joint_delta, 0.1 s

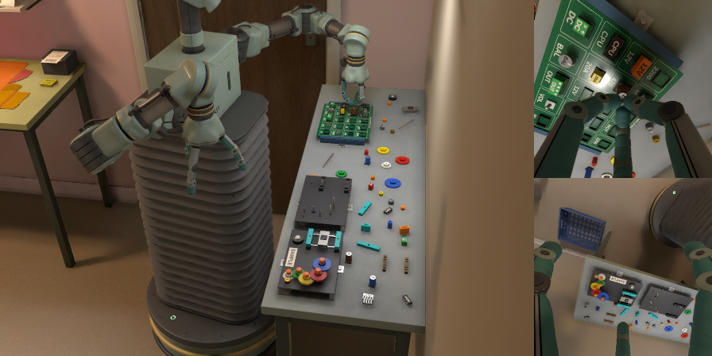R joints 170 77 -131 113 -135 164 53, 285 -443 321, 0 0 -100, 0 100 0, 142, tips 0 -82 147, 71 41 147, -71 41 147. L joints 76 73 -74 113 -131 114 76, 411 405 71, 1 0 -100, 27 96 1, 4, tips 0 10 146, 9 -6 146, -9 -5 146. Torso joints 342. Base. Camera 905 -1489 1164, -33 74 -59, 92 38 -4

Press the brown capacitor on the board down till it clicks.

Rt500500500 L499499498495503500494496t500496500i496503500m504502500
